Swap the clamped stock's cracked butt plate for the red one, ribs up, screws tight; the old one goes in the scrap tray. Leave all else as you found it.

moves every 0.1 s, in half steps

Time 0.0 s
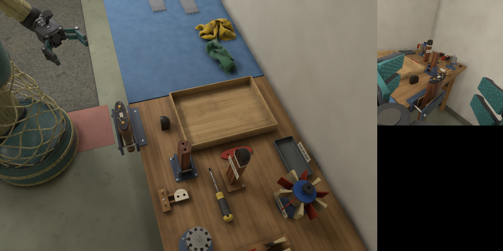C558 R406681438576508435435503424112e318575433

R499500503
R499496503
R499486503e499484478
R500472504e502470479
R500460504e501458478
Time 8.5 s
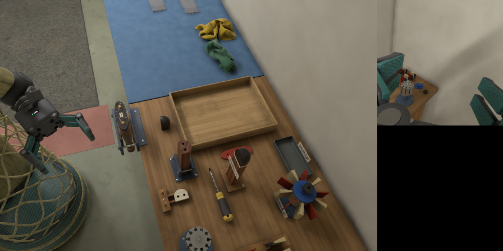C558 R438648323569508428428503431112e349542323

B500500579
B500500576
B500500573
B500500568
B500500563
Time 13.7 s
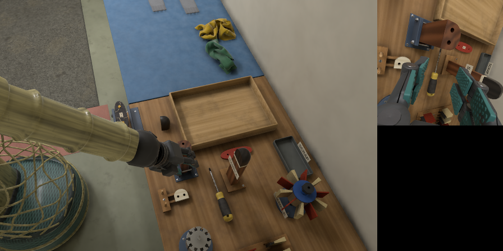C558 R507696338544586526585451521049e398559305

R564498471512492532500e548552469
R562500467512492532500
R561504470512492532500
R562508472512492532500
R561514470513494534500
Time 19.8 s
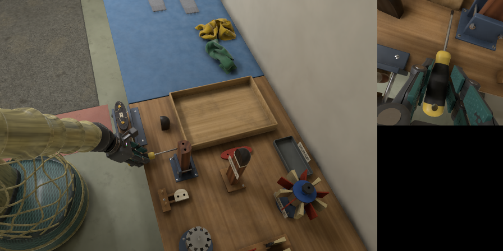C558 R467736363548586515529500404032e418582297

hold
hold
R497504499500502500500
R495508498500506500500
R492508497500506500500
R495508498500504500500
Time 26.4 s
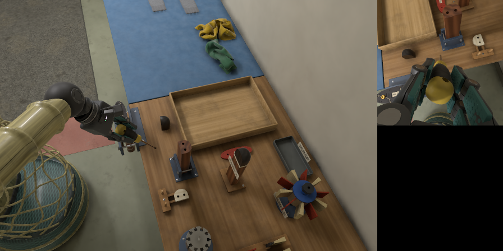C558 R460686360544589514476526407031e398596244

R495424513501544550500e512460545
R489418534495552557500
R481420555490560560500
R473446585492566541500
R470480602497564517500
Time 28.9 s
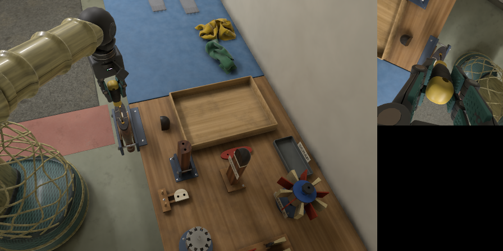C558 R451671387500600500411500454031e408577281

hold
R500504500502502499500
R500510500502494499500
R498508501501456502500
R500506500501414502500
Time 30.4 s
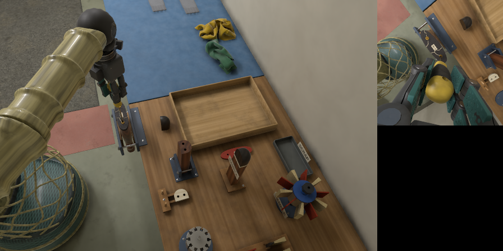C558 R451671386500600499586500448031e420602271

R502504499502396499500
R502504499502396499500
R502504499502396499500
R503504501502396499500e512538492
R503504501502396499500
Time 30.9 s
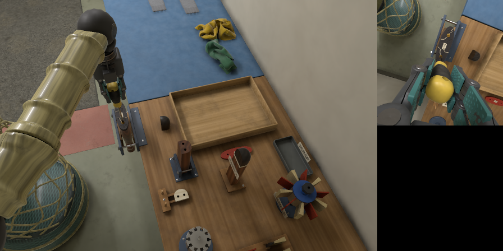C558 R451671386499600499591501542031e423611270

R503504501502396499500
R503504501502396499500e508534494
R501504502504396498500
R501504502504396498500
R501504502504394498500e507536492
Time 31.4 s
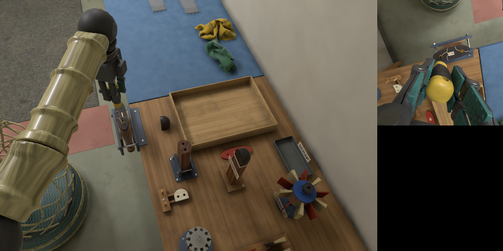C558 R452671385499600499516501599031e425618269

R501504502504396498500
R501504502503396501500
R501504502503402501500
R499504503503438501500e505526496
hold
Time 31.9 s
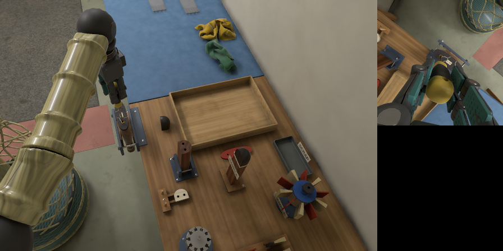C558 R452671385501600499437501578031e427625269

hold
hold
R501492502
R501484502503506501500
R498486501503542501500
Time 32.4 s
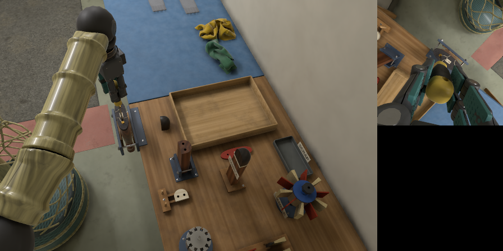C558 R452669386500600500441500581031e427624269

R497494499502582499500
R500498500502600499500e493476499
R501498502500602500500
R500500500500602500500
R500500500500602500500e491474500
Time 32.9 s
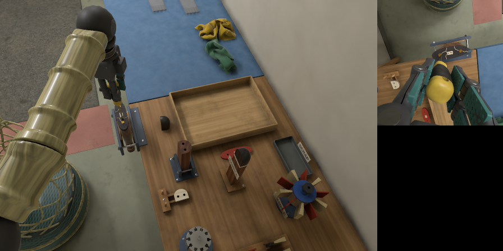C558 R452669386500600500520500598031e425617269

R498500501502604499500
R501500502502604499500
R499498503500602500500
R498498501500602500500e491472504
R498500501500602500500
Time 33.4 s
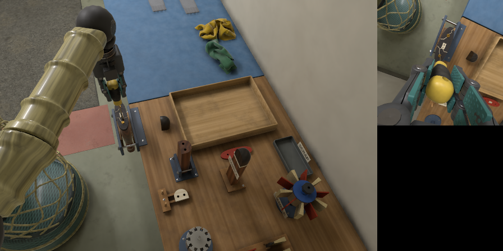C558 R452669386500600500596500529031e422609270

R500500500502604499500
R500500500502604499500
R498498501500602500500e489472505
R499498503500602500500
R501500502500604500500
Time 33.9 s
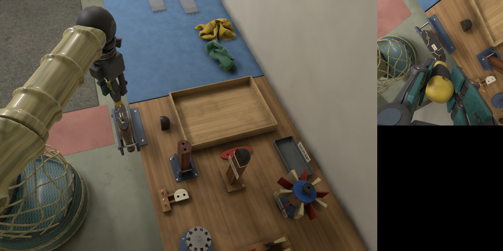C558 R452670386500600500577500437031e419600271

R500500500500604500500
R500500500500606500500
R500498500502608499500e483462510
R500498500501608497500
R498500501500608500500
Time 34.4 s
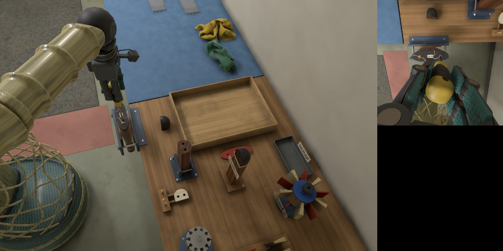C558 R452670386500600501487501401031e414589274

R498498501500608500500
R500498500500608500500e479456521
R500500500500606500500
R500500500500596500500
R500498500500558500500
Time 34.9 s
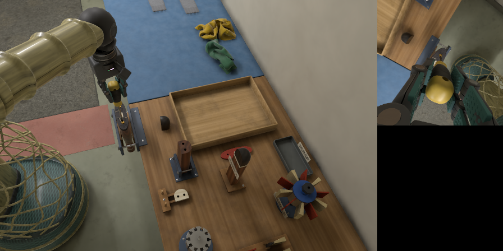C558 R452670386500600501412500452031e408577280

hold
R500500500500502500500
hold
hold
R497500503
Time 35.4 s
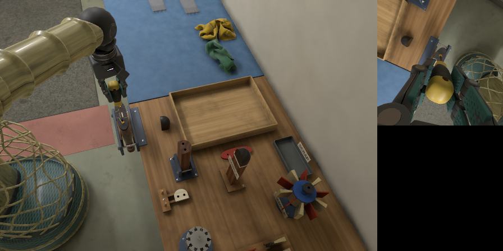C558 R452670386500600501411500455031e407575280

R499506503
R500512500
R500514500500490500500
R498516501500452500500
R500516500498412501500e528550479
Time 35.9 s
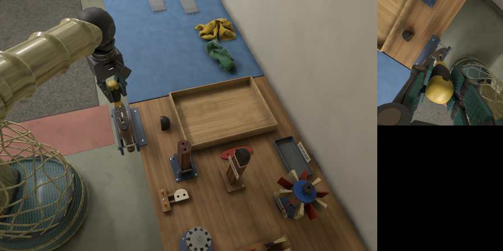C558 R452670386501600500425501434031e408577280

R502516499499394503500e531562472
R501514497501392502500
R499508498501392502500
R499508498501390502500
R502508499499390503500
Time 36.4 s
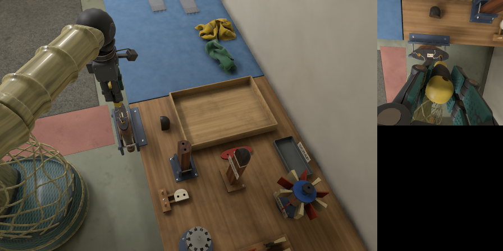C558 R452671386501600500506500400031e415590274

R502508499501390502500e523552483
R499508498500392500500e521550484
R499508498500394500500e518546485
R502508499500396500500
R502508499500396500500
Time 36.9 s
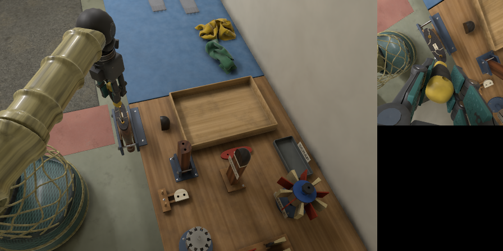C558 R451671386500600500592500460031e419601271

R502508499500396500500
R502508499500396500500e514540492
R502508499500396500500e515542493
R502508499500394500500e513538494
R501508502502394499500e512540492
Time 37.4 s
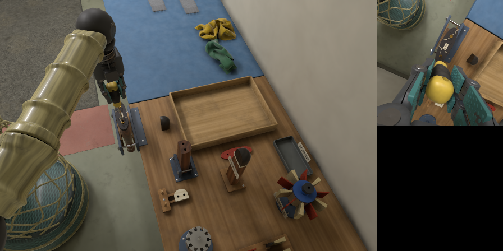C558 R451671385500600499589500546031e423610269

R501508502503396501500
R501508502501396502500
R501508502503396501500
R501508502503396501500e509540491
R501506502503396501500e510542493
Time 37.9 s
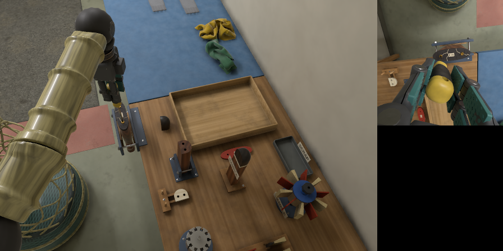C558 R451671385501600499512501599031e425618269

R501506502503396503500
R501506502503396503500
R499506503503408501500
R499506503503446503500
hold
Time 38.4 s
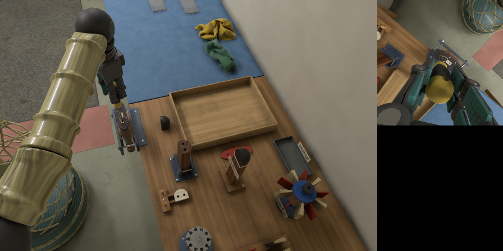C558 R452671385501600499436502577031e427623269

hold
R499496503
R499486503503506503500
R499486503503544501500e497492497
R500492500502582499500e495484498
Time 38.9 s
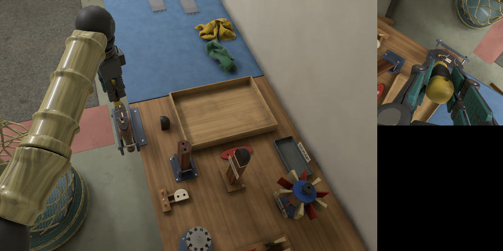C558 R451669386500600500455500589031e426623269

R500498500500600500500
R500500500501602502500
R498500501500602500500
R500498500502602499500e490476498
R500500500502602499500
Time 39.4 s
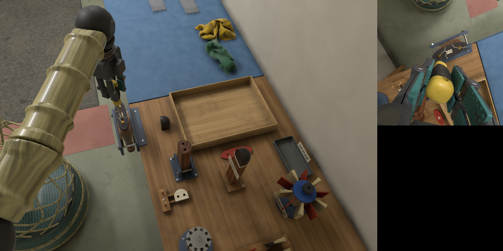C558 R452669385500600501548499588031e424615269

R501500502500604500500
R501500502500604500500
R499498503500602500500e490472502
R498500501500602500500
R500500500500604500500
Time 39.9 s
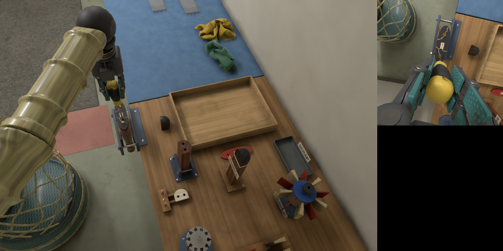C558 R452669386500600500600500509031e421607270

R501500502500604500500
R499500503500602500500e487468506
R500500500499604498500
R500500500501606497500
R500498500502608499500e484462509
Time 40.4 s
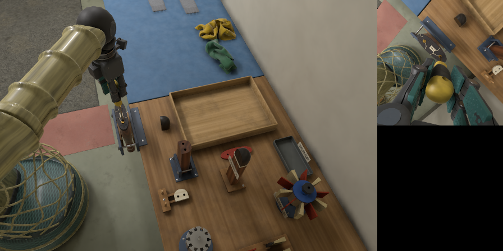C558 R452670386500600500570500429031e417596272

R499498503500608500500
R501500502500608500500
R500500500500608500500e481460515
R498498501500608500500
R500498500500608500500
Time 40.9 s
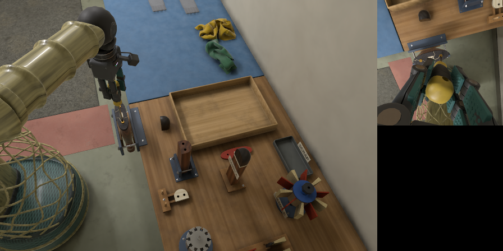C558 R452670386500600500475500403031e412585276

R500498500499608498500
R498498501499606498500e474454525
R498498501500594500500
R500498500502554499500
hold
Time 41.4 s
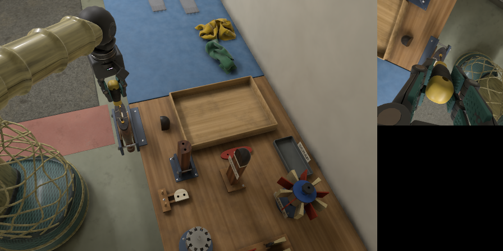C558 R452669386500600501411501455031e406574281

R500500500
hold
R501500502498500501500
R498502501
R498506501500500500500
R500512500
